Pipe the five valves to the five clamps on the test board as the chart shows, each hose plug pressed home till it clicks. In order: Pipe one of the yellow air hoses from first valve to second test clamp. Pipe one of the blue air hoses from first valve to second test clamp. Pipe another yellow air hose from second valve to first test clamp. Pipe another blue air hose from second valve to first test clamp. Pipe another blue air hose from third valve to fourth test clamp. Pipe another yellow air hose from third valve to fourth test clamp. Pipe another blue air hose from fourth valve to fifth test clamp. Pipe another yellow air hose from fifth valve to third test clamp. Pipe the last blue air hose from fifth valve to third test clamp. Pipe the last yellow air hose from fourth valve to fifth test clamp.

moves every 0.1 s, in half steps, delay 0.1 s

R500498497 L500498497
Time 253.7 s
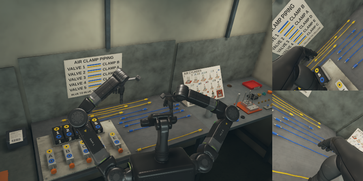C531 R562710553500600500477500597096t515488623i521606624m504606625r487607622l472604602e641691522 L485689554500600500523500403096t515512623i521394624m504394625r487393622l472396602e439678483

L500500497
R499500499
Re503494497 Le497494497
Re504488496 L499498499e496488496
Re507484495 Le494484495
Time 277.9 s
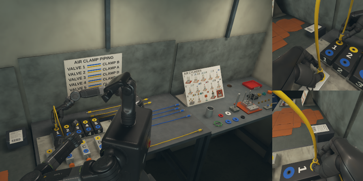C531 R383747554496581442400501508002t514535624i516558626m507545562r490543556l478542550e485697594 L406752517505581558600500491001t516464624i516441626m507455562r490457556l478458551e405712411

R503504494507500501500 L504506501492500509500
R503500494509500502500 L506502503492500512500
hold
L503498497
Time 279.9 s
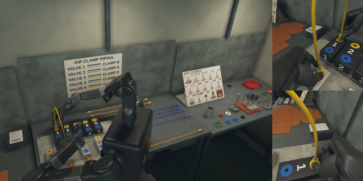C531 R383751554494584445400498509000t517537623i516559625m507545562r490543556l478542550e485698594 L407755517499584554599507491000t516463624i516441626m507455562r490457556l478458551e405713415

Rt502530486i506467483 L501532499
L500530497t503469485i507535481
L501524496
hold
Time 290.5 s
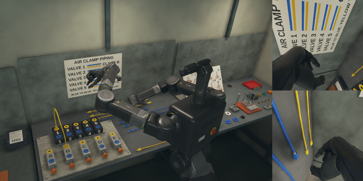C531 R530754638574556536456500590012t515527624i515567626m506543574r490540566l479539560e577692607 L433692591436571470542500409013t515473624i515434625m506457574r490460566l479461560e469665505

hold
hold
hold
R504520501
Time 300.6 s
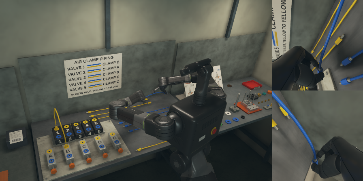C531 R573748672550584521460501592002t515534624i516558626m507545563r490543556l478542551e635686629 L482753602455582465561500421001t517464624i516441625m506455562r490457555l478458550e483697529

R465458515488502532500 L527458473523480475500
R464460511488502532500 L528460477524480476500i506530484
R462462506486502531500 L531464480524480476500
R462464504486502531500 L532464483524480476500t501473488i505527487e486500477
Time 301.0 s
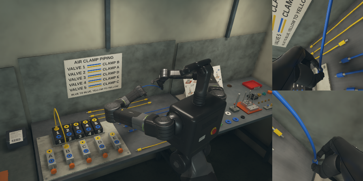C531 R565740675530595513461500592002t515534624i516558626m507545563r490543556l478542551e638683629 L488745597475594475572500430001t517464624i516442625m506454563r490457555l478458550e478696523

R462466501488502532500 L532466485526480477500t500476490i504525489e487502478
R462470498488502532500 L532468488527482479500t499479491i504522490e490506481
R460472494488504532500 L533472490529482480500t498488496i502514495m500500499
R460472491488504532500 L534474492527482481500
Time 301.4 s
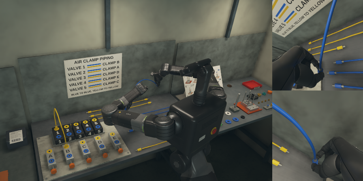C531 R557734676508600503462500593002t515534624i516558626m507545563r490543556l478542551e638683629 L496739595494599491581500441001t517464624i517441625m506454563r490457555l478458550e475697518

R460476485488502532500 L534476495529480483500
R461478484489502530500 L534478501529480483500t499486495m500500501
R462480479489502530500 L534480504530480484500
R463482475488502532500 L534482507532482485500
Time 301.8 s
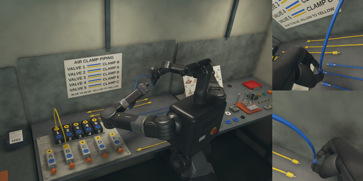C531 R547729673486599494464500593002t515534624i516558626m507545563r490543556l478542551e639684629 L503734595507599512588500453002t516465624i516442625m506454562r490457555l478458550e474701516

R463484472488502532500 L533484508532482485500
R464486471488502532500 L532488512533482487500
R466488467488502532500 L531490514532480488500e512522508
R467492462488502532500t500517494 L528492517533480490500
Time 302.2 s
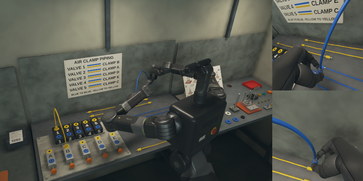C531 R539726668464592486466500594002t515534624i516558626m507545563r490543556l478542551e640688628 L510731598514592536594500465002t515465624i516441625m506454563r490457555l478458550e476707516

R470494462489502530500e510514498 L527494518532482491500
R476496467493502526500 L521498516527486494500
R483496477494502519500 L516498512520490496500
R491498486496502510500 L509498505511494497500
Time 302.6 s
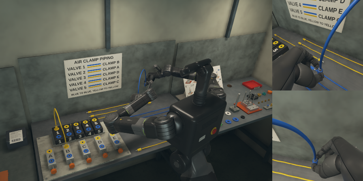C531 R531724661445581481467500594002t515534624i516558626m507545563r490543556l478542551e643691628 L516729603513581557597500477002t515465624i516441625m506454563r490457555l478458550e479712518

hold
hold
hold
B500502503
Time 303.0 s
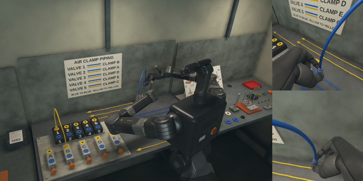C531 R530724660441578480468500595002t515534624i516558626m507545563r490543556l478542551e643692627 L517729605513578561598499480002t515465624i516441625m506454563r490457555l478458550e481713518

B502509512
B503518524
Lt498486495 B505528537
B506537549
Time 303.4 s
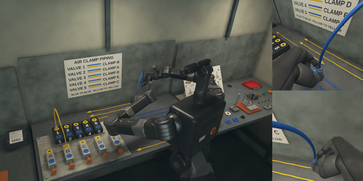C531 R523724657442578478465500593002t515534624i516558626m507545563r490543556l478542551e636692627 L511729601511579561599500483002t515465624i516441625m506454563r490457555l478458550e477713512

B507544558
B507549566
R504496496 B507553570
B507556574
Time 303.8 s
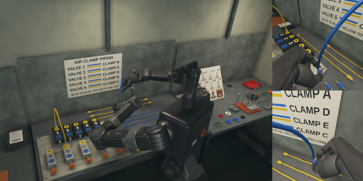C531 R481724632447579468449500586002t515534624i516558626m507545563r490543556l478542551e599692624 L479730575501578562600499500002t513465624i516441625m506454563r490457555l478458550e462713483

B507557576
B507555575
B507553571
B507549565
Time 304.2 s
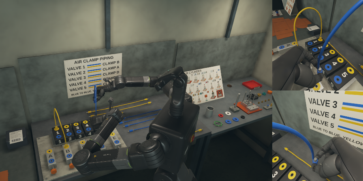C531 R436724590456579457431500572002t515534624i516558626m507545563r490543556l478542551e553692609 L447729535487578561597499523002t513465624i516441625m506454563r490457555l478458550e451713441

L504496498 B506543557
B505535547
B504527536
B503517523
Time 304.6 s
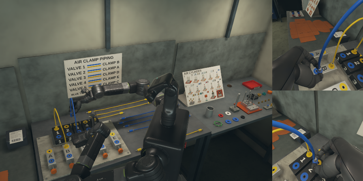C531 R408724551464579450419500559002t515534624i516558626m507545563r490543556l478542551e520692591 L429729498476578558592499540002t513465624i516441625m506454563r490457555l478458550e449713407

Lt502486495 B501508511
hold
hold
hold
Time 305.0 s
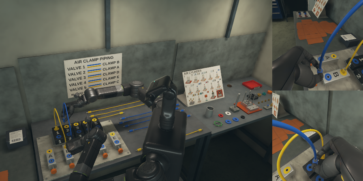C531 R402724541466579449417500555002t515534624i516558626m507545563r490543556l478542551e512692585 L426729489474578556590499544002t514465624i516441625m506454563r490457555l478458550e449713399

hold
hold
hold
hold
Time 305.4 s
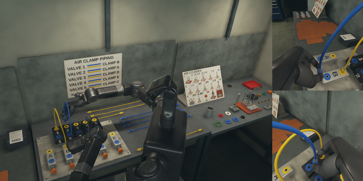C531 R403724542466579448417500555002t515534624i516558626m507545563r490543556l478542551e512692585 L426729490473578556590499544002t514465624i516441625m506454563r490457555l478458550e449713399

hold
hold
hold
hold
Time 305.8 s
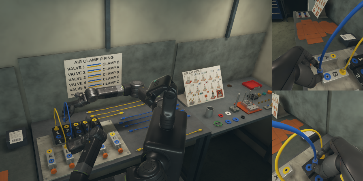C531 R403724542466578448417500555002t515534624i516558626m507545563r490543556l478542551e512692585 L426729490473578556590499544002t514465624i516441625m506454563r490457555l478458550e449713399

R491512489503500500500 L492512506499500499500
R478530483504502498500 L478530518497500497500
R465552474507502495500 L466552532494502495500
R456564471510502495500 L458564538493502493500t501484494i503515494
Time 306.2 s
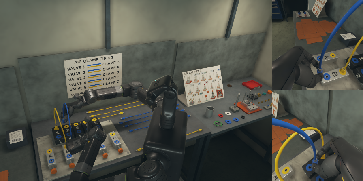C531 R401727540466579450417500556002t515534624i516558626m507545563r490543556l478542551e510693583 L424732492474579555590499544002t514465624i516441625m506454563r490457555l478458550e450714401

R462564471508502497500t500519493i503482493 L462564533495500493500e505512531
R473558479505502497500t501522491i504479491 L473556524498500496500t501481493i503518493
R488544489t501525490i504476490 L488544511499500499500t502478491i503521491
R500532494t501518494i503483494 L499534501t502475489i504524489
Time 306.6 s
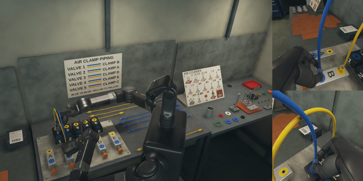C531 R392741536468583454418500557002t514535624i516558626m507545563r490543556l478542551e501699576 L416746499478583552590496543002t514465624i516441625m506454563r490457555l478458550e451717406

R503516497t501517494i501484494 L501518499t502477490i504523490
L503506497t501485494i503515494m500500499
Lt501487495i502514495
Lt501487496i500513495
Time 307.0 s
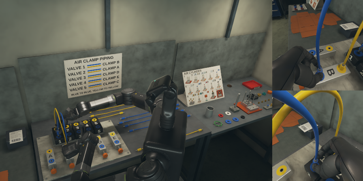C531 R392746535468583454418500557001t513535624i517559626m507545563r490543556l478542551e500701575 L416751499478583552590497543001t514464623i518441625m506454563r490457555l478458550e452719407

Rt503516495
hold
hold
Rt504517494
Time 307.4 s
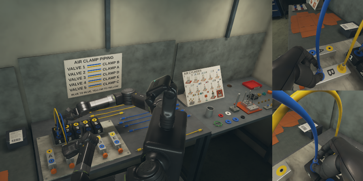C531 R392746535468583454418500557002t513535624i517559626m507545563r490543556l478542551e500701575 L416751499478583552590497543002t514465624i517441625m506454562r490457555l478458550e452719407

Lt502486495m500500501
hold
R503498497 L503498497
R507500495 L504500496
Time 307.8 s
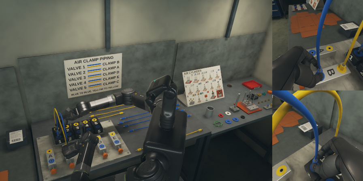C531 R392746535468583454418500557002t515535624i517559626m507545563r490543556l478542551e500701575 L416751499478583552590497543002t514465624i517441625m506455562r490457555l478458550e452719407

R508504497 L504504496
R504506498 L503508497
R500506497501500496500e491492495 L501508499497500497500
R496504496504500490500 L499504501494500492500
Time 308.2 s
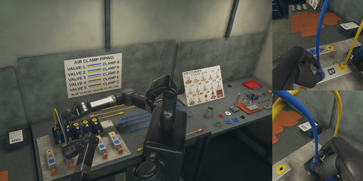C531 R393747535468583454418500557002t515535624i517559626m507545563r490543556l478542551e501702575 L416752499478583552590497543002t514465624i517441625m506454563r490457555l478458550e452720406

R496500496504500490500 L499500501494500492500
L500498500
hold
hold
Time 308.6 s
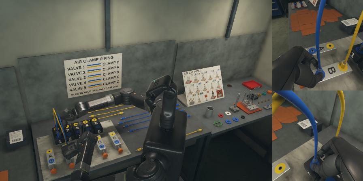C531 R392748535473585456418504557002t515535624i517559626m507545563r490543556l478542551e498700574 L416753499482586549590494543002t514465624i517441625m506454563r490457555l478458550e452719408

hold
Lt503486495
hold
R504500496t503517494
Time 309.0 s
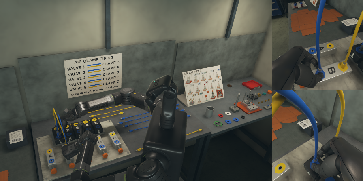C531 R392748535473585456418504557002t515535624i517559626m507545563r490543556l478542551e498700574 L416753499482586548590494543002t514465624i517441625m506454563r490457555l478458550e452719408

hold
R501496499t503518493i502482493
R501498499t502516494i501484494
R501498496
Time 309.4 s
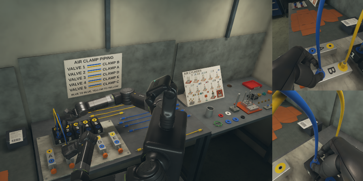C531 R392748535473585456418504557001t516535624i517559626m507545563r490543556l478542551e498700574 L416753499482586548590494543002t515464624i517441625m506454563r490457555l478458550e452719408

hold
hold
hold
R505506497503500505500t502517494i503481493 L504506496502500504500
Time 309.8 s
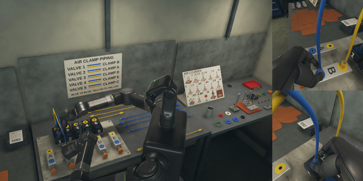C531 R392748535473585456418504557001t516536624i515559626m507545563r490543556l478542551e498700574 L416753499482586548590494543002t515464624i517441625m506454563r490457555l478458550e452719408

R507512495503500508500t502521492i504478491 L504512496505500507500
R507514495502500507500t503523490i505475489 L504514496t501484494i502515495
R505516497t503526488i506472487 L503514497t501481493i502518493
R504518498501500499500t503529486i506469485 L504514498t501478491i503521491
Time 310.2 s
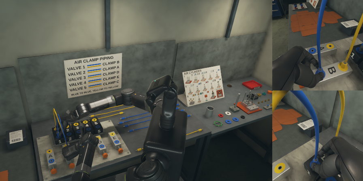C531 R392749535469585457418499557001t516536624i516559626m507545563r490543556l478542551e500701574 L416754499479584550590497543002t517464623i517441625m506454563r490457555l478458550e453721407

R503516497t503532484i507466482 L503512500t502476489i504525489
R505516497 L504512498t502473487i505528487
R505520497 L501512499t502471486i504530485
R506526500 L501514499
